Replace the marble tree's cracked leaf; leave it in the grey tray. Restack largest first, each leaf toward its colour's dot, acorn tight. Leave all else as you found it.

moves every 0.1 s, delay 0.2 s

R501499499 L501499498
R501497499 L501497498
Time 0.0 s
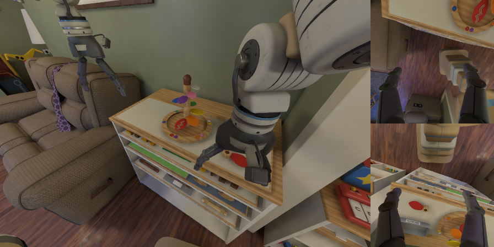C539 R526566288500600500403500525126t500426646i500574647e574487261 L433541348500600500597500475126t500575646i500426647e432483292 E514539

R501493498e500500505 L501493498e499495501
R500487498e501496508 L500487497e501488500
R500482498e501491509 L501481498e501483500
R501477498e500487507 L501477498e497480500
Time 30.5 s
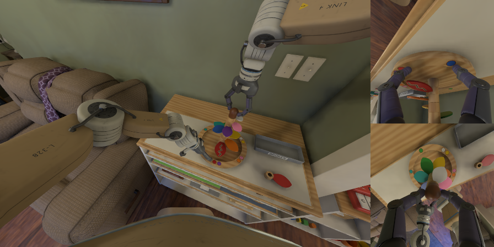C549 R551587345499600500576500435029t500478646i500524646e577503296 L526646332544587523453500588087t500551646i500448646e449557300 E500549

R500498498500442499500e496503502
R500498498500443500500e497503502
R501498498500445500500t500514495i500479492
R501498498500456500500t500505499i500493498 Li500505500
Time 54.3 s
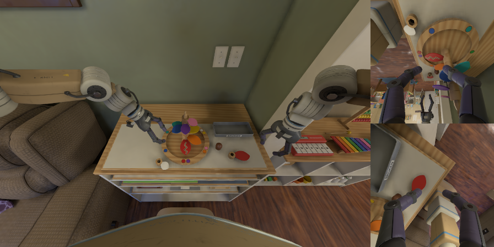C549 R591617320500600500552500414043t500470646i500529647e623526282 L480604338550587501498500600043t500530646i500470647e403529300 E500549

L530463528500499500500
L528480518
L524493509
L514501502
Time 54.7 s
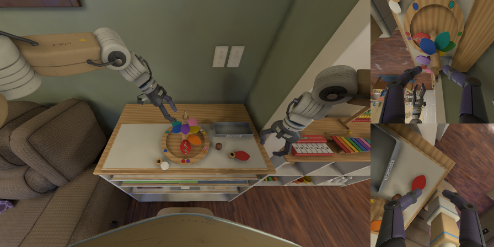C549 R591617319500600500552500414043t500470646i500529647e623526281 L491592348550587501498501600043t500530646i500470647e421521303 E500549

L505502500
L501500499
hold
L499499498
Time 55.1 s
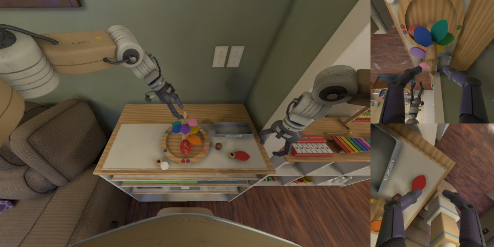C549 R591617319500600500552500414043t500470646i500529647e623526281 L496592350550587501498500600043t500530646i500470647e426522303 E500549

hold
hold
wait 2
L498498497
hold
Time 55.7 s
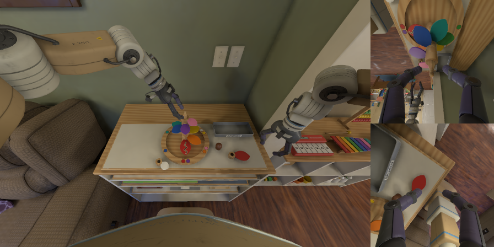C549 R591617319500600500552500414043t500470646i500529647e623526281 L496592350550587501497500600043t500530646i500470647e426522304 E500549

L498499498
hold
hold
L504505498500501500500
L508512498
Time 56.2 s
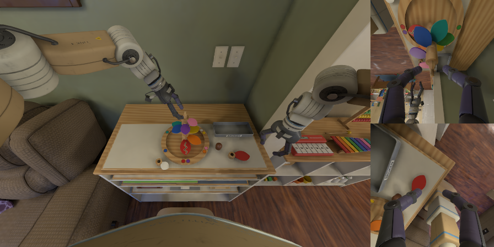C549 R591617319500600500552500414043t500470646i500529647e623526281 L495592349550587501497500600043t500530646i500470647e425522303 E500549

L508517498
L505519498t500494500i500506500
L501513499t500488500i500512500
L499506498t500488500i500512500
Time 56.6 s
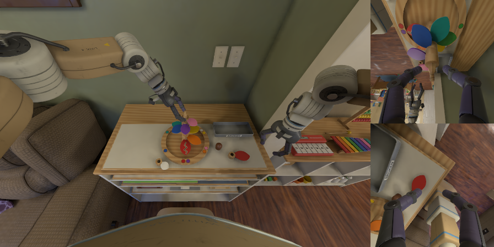C549 R591617319500600500552500414043t500470646i500529647e623526281 L499598349550587500499500600043t500530646i500471647e429526304 E500549

L499501498500501500500t500498500i500504499
Lt500494498i500511496
Lt500488495i500520492
Lt500484493i500523490
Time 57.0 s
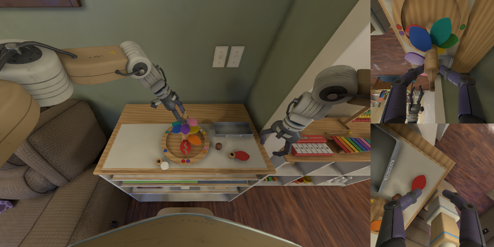C549 R591617319500600500552500414043t500470646i500529647e623526282 L499601350550587500499500600028t500522646i500478647e430528305 E500549

L498498498t500485494
L498491498t500484494i500524491
L498481498
L498463498
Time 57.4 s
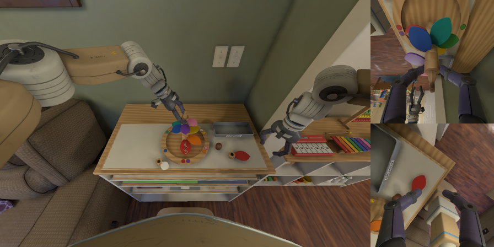C549 R591617319500600500552500414043t500470646i500529647e623526281 L499601349550587500499500600025t500521645i500479646e430527304 E500549

L495451497
L483457494500501500500
L470475490500503500500
R498498499 L455499487500505500500e463494494
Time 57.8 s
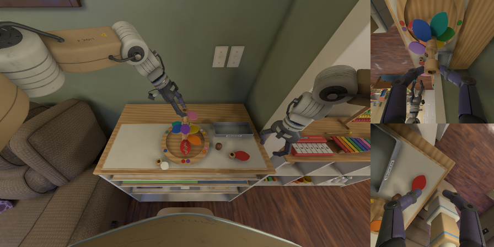C549 R591617319500600500552500414043t500470646i500529647e623526281 L498585349550587500499500600025t500521645i500479646e427517302 E500549

L446519485500506500500
L448535486499507500500
L456546488499507500500
L466554490500507500500
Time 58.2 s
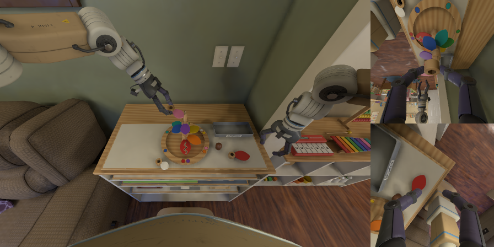C549 R591617320500600500552500414043t500470646i500529647e623526282 L479588344550587497506499600025t500521645i500479646e409518299 E500549

L471560491500507500500
L473562492500506500500
L473562492500506500500
L475560493501506501500
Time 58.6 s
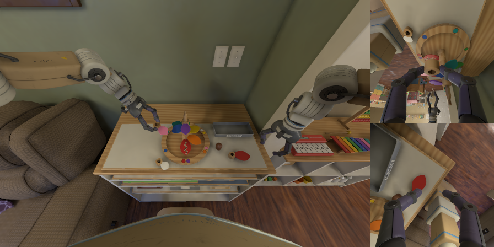C549 R591617320500600500552500414043t500470646i500529647e623526281 L463615340549586491518500598025t500521645i500479646e402532300 E500549

L478560493501505501500
L486551495501503500500
L492542497
L497527498
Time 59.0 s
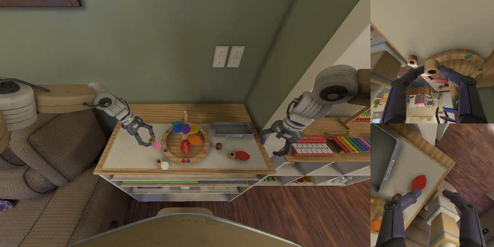C549 R591617320500600500552500414043t500470646i500529647e623526281 L455638338548587487525500597025t500521645i500479646e405547300 E500549

L499514498t500488496i500518494
L499506499t500496499i500506498
Lt500501500i500499500
L500499499500500500500t500503500i500497500
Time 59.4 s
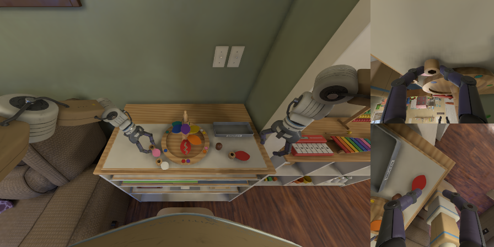C549 R591617319500600500552500414043t500470646i500529647e623526281 L454649338548587487525500597025t500521645i500479646e408553300 E500549

Lt500505500i500496500
Lt500508500i500493500
Lt500506500
L499498498i500496500
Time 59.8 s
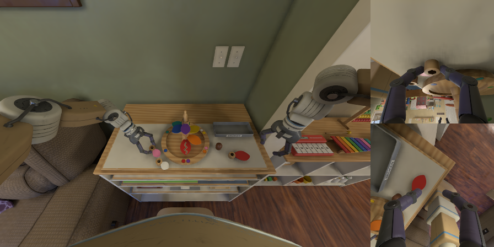C549 R591617320500600500552500414043t500470646i500529647e623526281 L454650338548587487525500597034t500525646i500475646e408553300 E500549

Li500499500
L499494499
L498487499500499500500
L501475499500494500500
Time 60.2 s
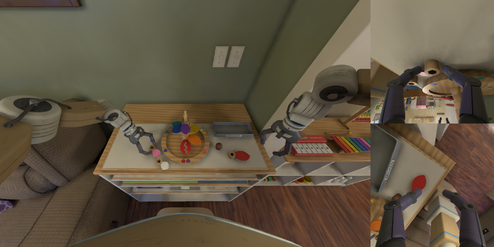C549 R591617320500600500552500414043t500470646i500529647e623526281 L454649338548587487525500597043t500530646i500470647e408553300 E500549

L508461499500485500500
L518450499500475500500e470473490
L527444497500467500500e473475489
L536443497500463500500e486480493
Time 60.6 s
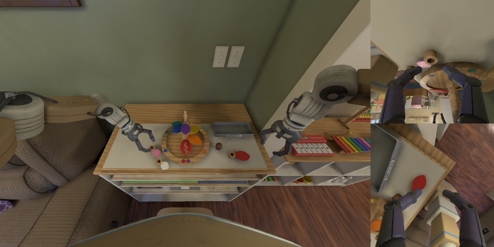C549 R591617319500600500552500414043t500470646i500529647e623526281 L456637338549587495510500599043t500530646i500470647e397544297 E500549

L542446497500461500500e504481503
Re498501502 L547451498499461499500e525478513
L551454499499460499500
L551457500500461499500
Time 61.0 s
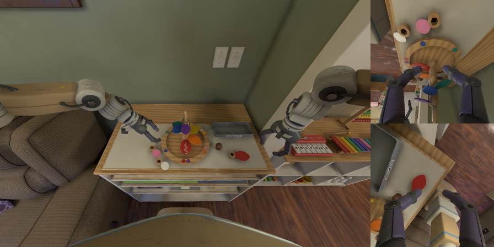C549 R591617320500600500552500414043t500470646i500529647e623526282 L474612339543587525451499587043t500530646i500470647e398535298 E500549

L548464503500466500500
L539475507500474500500
L527490512500484500500
L514500512500492499500
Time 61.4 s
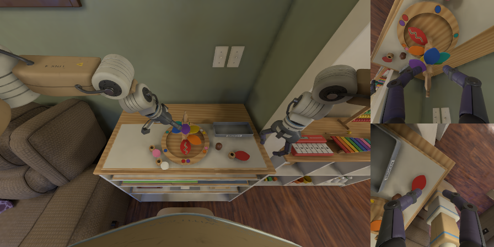C549 R591617320500600500552500414043t500470646i500529647e623526282 L492598341528587541418499557043t500530646i500470647e423524304 E500549

L504503508
L500501503
hold
hold
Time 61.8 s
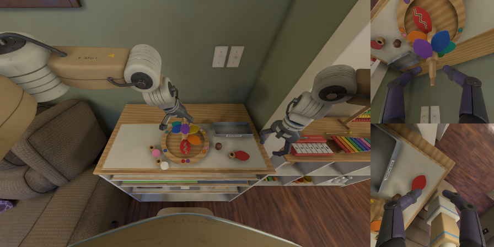C549 R591617320500600500552500414043t500470646i500529647e622526282 L497598345524587544412500548043t500530646i500470647e430525304 E500549

hold
hold
L501505503
L504512507500501500500
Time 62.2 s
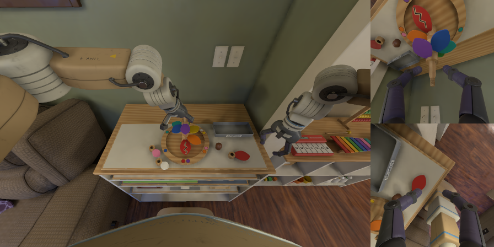C549 R591617320500600500552501414043t500470646i500529647e623526282 L498598346524587544412500548043t500530646i500470647e430525304 E500549

L504517507
L502517504t500495500i500506500
L500513501t500489500i500512500
L499506499t500489500i500512500
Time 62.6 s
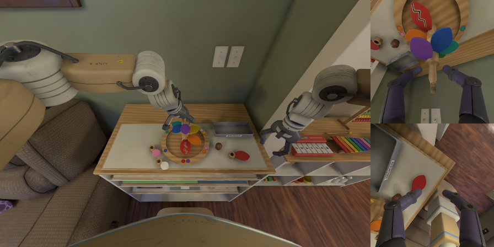C549 R591617320500600500552500414043t500470646i500529647e623526282 L499605349524587544413500549041t500529646i500471647e432530305 E500549

Lt500499500i500503499
Lt500495498i500509496
Lt500489495i500518492
L499499499t500484494i500522491
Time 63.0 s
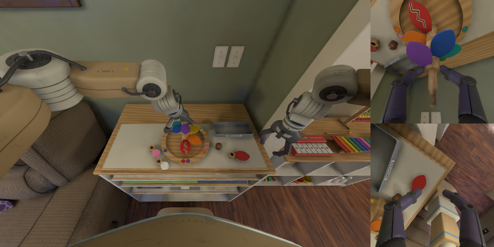C549 R591617320500600500552501414043t500470646i500529647e623526282 L500606349524587544413500549029t500523646i500478647e432531305 E500549

hold
Lt500485495i500522492
L499495498
L499487498e502490499
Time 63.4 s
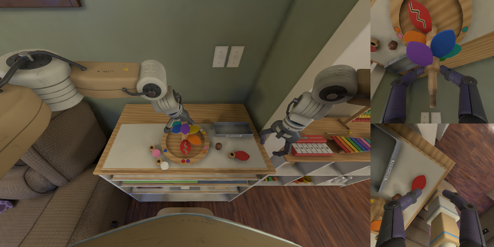C549 R591617320500600500552500414043t500470646i500529647e623526282 L500607349524587544413500549025t500522645i500480645e432531305 E500549

L499471499
L499450499
L495439495
L487438488500499500500e491460489
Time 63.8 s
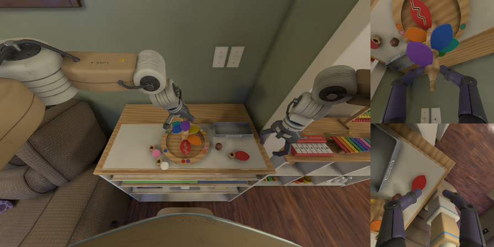C549 R591617320500600500552500414043t500470646i500529647e623526282 L500595349525586544413500549025t500522645i500480646e432523304 E500549

L477452483500497500500e483463487
L466475481499496500500e473478490
L461505489499495500500e470504499
L462532503500495500500
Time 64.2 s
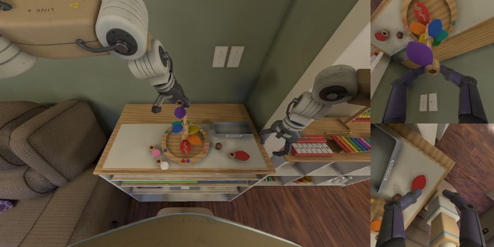C549 R591617320500600500552501414043t500470646i500529647e622526282 L489576343523586545411500545025t500522645i500480646e423509300 E500549

L463550514500495500500
L466555519499495500500
L466557520500494500500
L466558520501494500500
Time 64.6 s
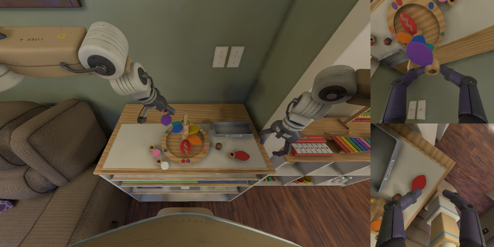C549 R591617320500600500552500414043t500470646i500529647e623526282 L476594348520587546408500539025t500522645i500480646e412522301 E500549

L466558520501494500500e486537500
L466558521500495500500e489535498
L467558521500495500500e492536497
L469556519501495500500e496536496
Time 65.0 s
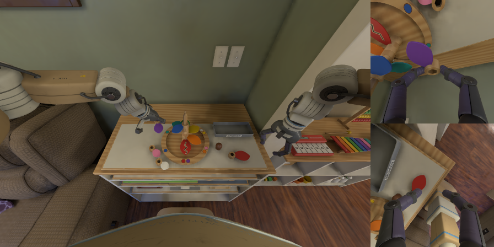C549 R591617320500600501552501414043t500470646i500529647e623526282 L462619357515587547405500531025t500522645i500480646e406537301 E500549

L475553514501496500500e503534497
L485546508
L493535504
L498522501
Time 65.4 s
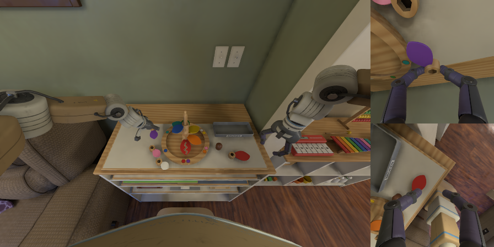C549 R591617319500600500552500414043t500470646i500529647e623526281 L452642364513587547403500526025t500522645i500480646e407552300 E500549

L500510499t500492498i500511497
L500504498501499500500t500499500i500501500
Lt500502500i500498500
Lt500504500i500496500
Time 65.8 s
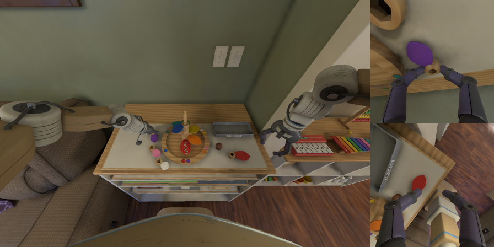C549 R591617320500600500552501414043t500470646i500529647e623526281 L451649364512587548403500526027t500522646i500479646e408556299 E500549

Lt500507500i500493500
Lt500507500i500493500
Lt500504500
Lt500501500
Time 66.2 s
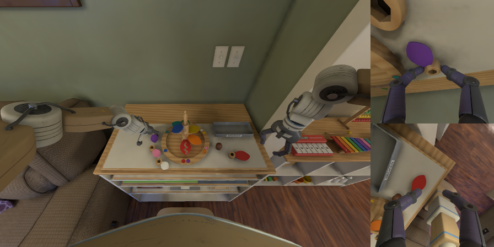C549 R591617320500600500552500414043t500470646i500529647e623526281 L451649364512587548403500525040t500529646i500473646e408556299 E500549

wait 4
L500498500
hold
hold
hold
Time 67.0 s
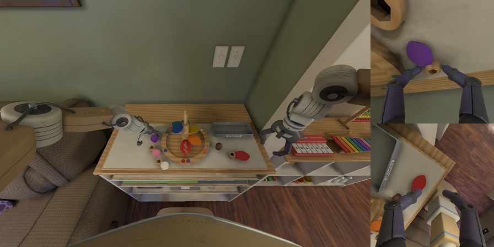C549 R591617320500600500552500414043t500470646i500529647e623526281 L452649365512587548403500525043t500530646i500470646e409556299 E500549

L499492496
L500482494500501500500
L503469492500502500500
L509457489500503500500e491473502
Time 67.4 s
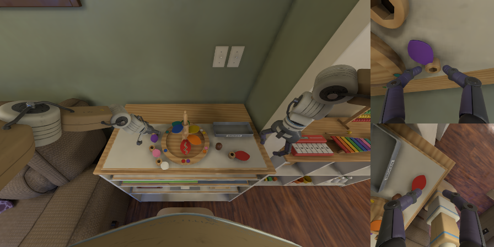C549 R591617320500600500552500414043t500470646i500529647e623526281 L452646364512587548403499526043t500530646i500470646e407554299 E500549

L515448487500504500500e495468503
L521442486500505500500e502464504
L524440486499506500500
L526443485499507500500
